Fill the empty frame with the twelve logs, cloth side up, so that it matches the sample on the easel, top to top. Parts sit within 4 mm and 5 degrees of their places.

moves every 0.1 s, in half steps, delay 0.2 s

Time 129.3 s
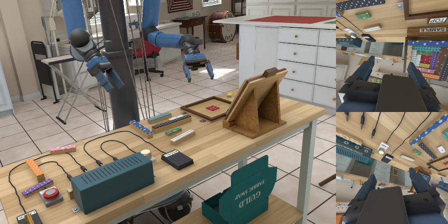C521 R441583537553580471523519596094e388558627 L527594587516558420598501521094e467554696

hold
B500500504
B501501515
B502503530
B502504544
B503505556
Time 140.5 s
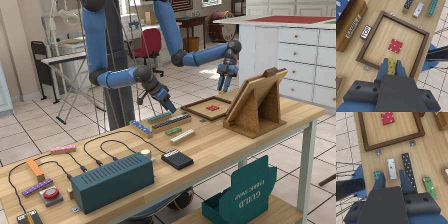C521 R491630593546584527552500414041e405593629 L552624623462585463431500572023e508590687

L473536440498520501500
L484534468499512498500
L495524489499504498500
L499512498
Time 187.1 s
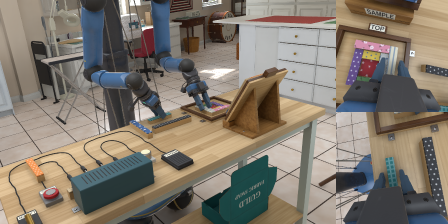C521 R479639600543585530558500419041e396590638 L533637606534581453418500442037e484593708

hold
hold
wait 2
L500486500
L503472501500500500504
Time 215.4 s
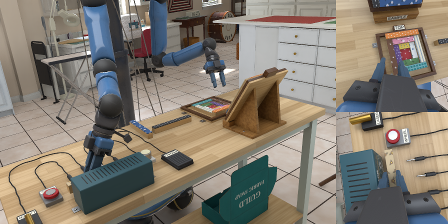C521 R425629469463589472440500580023e428574565 L555620636514582445403500476037e478593705

R562472581500472500500
R562478583500470500500
R565484584501470502500
R566488586501470502500
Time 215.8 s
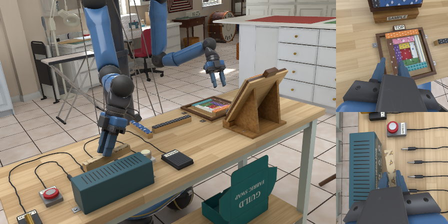C521 R438621485469588465427501568023e429584582 L555620636514582444403500476037e478593705

R566490586500470500500
R565490584500470500500
R566492586502470499500
R566494586502470499500
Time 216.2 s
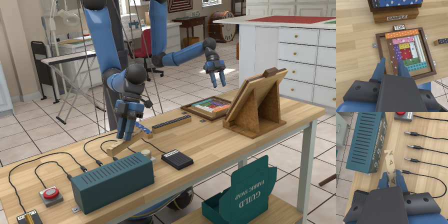C521 R454618506478588458412500547023e428589597 L555620636514582444403500476037e478593705

R566496586500468500500
R567498588500468500500
R569498587502470499500
R569498587502470499500
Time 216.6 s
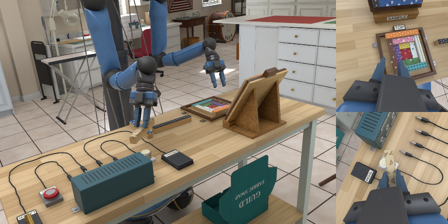C521 R468616525488588454403500525023e425592608 L555620636514582444403500476037e478593705

R569500587500470500500
R567502588500470500500
R568502589502468499500
R568502589502468499500
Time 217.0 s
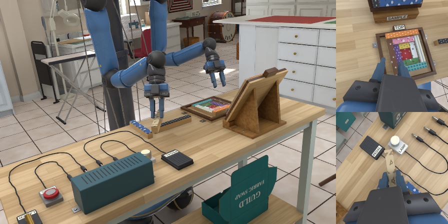C521 R481616541497588453400500506023e423593614 L555620636514582444403500476037e478593705

R567504588500470500500
R570506589500470500500
R570506589502468499500
R568506589502468499500
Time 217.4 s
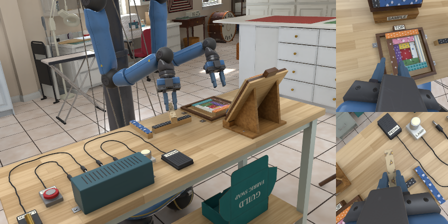C521 R496616560508588453401500483023e422593617 L555620636514582444403500476037e478593705

R568508589500470500500
R568510589500470500500
R568514589502468499500
R567516588502470499500
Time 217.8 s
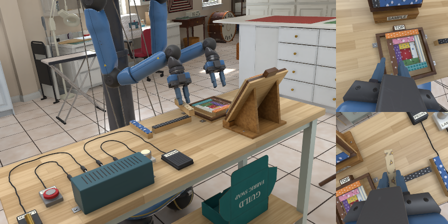C521 R512618582519588457409499459023e426593618 L555620636514582444403500476037e478593705

R558518579500478500500
R549518565500484500500
R532518542
R517514521
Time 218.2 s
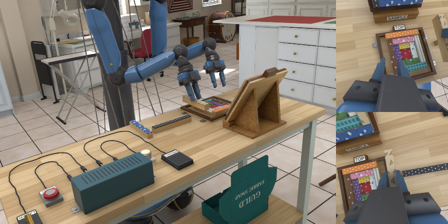C521 R523622597526588460417499445023e432592620 L555620636514582444403500476037e478593705

R505508506
R501502502
hold
hold
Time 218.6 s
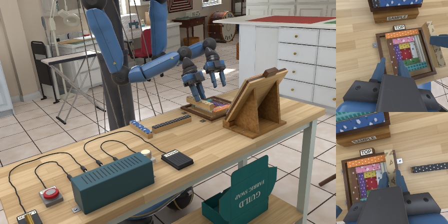C521 R527624601527588461418500443023e434592621 L555620636514582444403500476037e478593705

R498514501502498499500
R499528503
R499530503
R499522503
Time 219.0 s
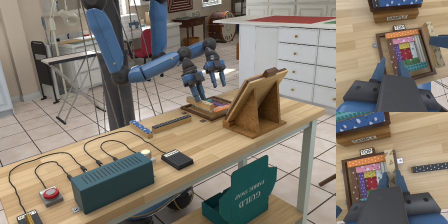C521 R527627602527588462418500442023e432592621 L555620636514582444403500476037e478593705

R503514505
R508510507
R507512505
R503516501
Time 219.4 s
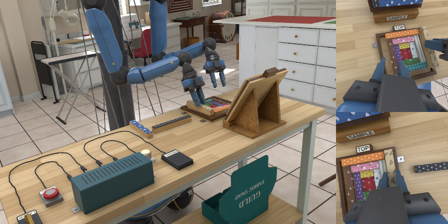C521 R528631602527588462418500442023e433592621 L555620636514582444403500476037e478593705

R502514499
R501512497
R501508497
R499504498501500502514
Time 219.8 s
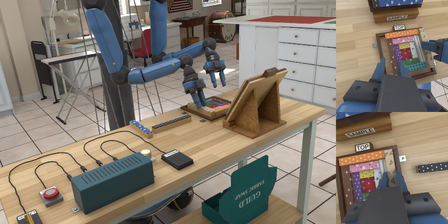C521 R528634602528588462419500442023e433592621 L555620636514582444403500476037e478593705

hold
hold
hold
hold
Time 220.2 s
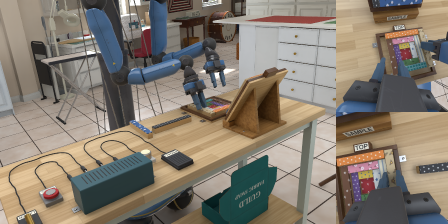C521 R528635602527589462419500442023e433592621 L555620636514582444403500476037e478593705

hold
hold
hold
R500484500
R496470497500500500504
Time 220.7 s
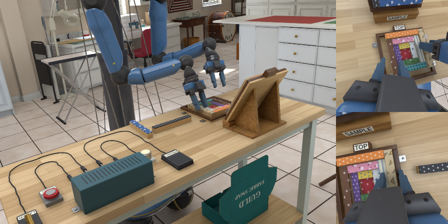C521 R528635602527589462419500442037e433592621 L555620636514582444403500476037e478593705

R473466491499500498500
R444470485
R422476478497502499500
R410482475
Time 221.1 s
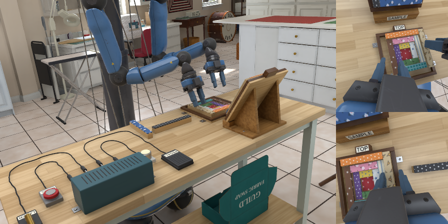C521 R520628600528588462418501442041e428593620 L555620636514582444403500476037e478593705

R407488474497504499500
R406492472497504499500
R406494472497502499500
R406494472497502499500
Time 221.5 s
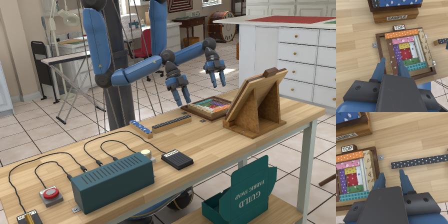C521 R499625594528587460417500444041e408593620 L555620636514582444403500476037e478593705

R406496472497504499500
R406498472497504499500
R406498470497502499500
R407500469496502497500
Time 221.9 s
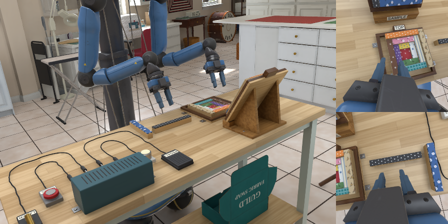C521 R479624588528586458416500445041e387589624 L555620636514582444403500476037e478593705

R408502471496504497500
R410502470
R419504470497502499500
R434508474
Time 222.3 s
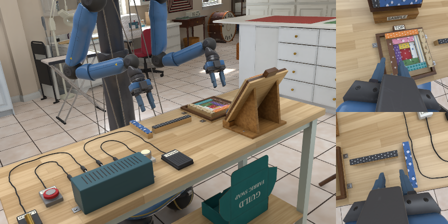C521 R459625581528585456415501447041e370580638 L555620636514582444403500476037e478593705

R457508481498502501500
R478506486
R492504493
hold
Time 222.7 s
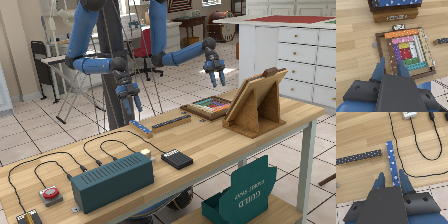C521 R451626578528585455415500448041e372575654 L555620636514582444403500476037e478593705

hold
R500500500
hold
hold
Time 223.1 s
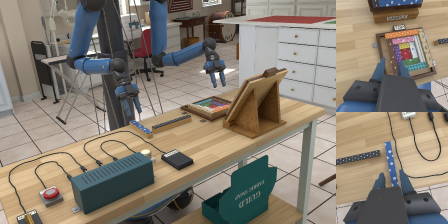C521 R450627578528585455415500448041e372575655 L555620636514582444403500476037e478593705

R512514483
R521528465500498500500
R526534458
R526534461
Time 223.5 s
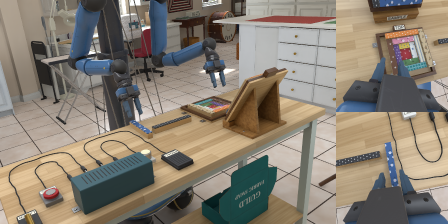C521 R453630574528585455415500447041e377578654 L555620636514582444403500476037e478593705

R519528471
R510522480
R506514488
R505508496
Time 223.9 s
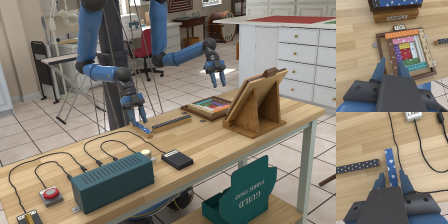C521 R457637567528585455415500447041e385583651 L555620636514582444403500476037e478593705

R502504499
hold
R500500500
R500498500498500501460
